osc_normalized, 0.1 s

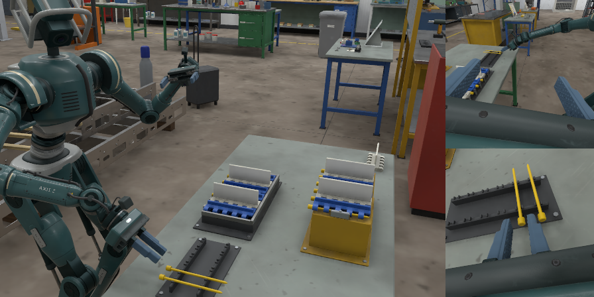R 638 -421 63, 85 0 -53, 0 -100 0, 23. L 374 248 319, 18 -98 -11, -96 -16 -22, 110. Base. Camera 1089 -1215 709, -31 87 -37, 94 35 2

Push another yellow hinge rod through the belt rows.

[0.022, -0.001, -0.052, 0.003, 0.002, 0.006, 0.58, 0.000, 0.000, 0.000, 0.000, 0.000, 0.000, -1.00, 0.000, 0.000, 0.000]
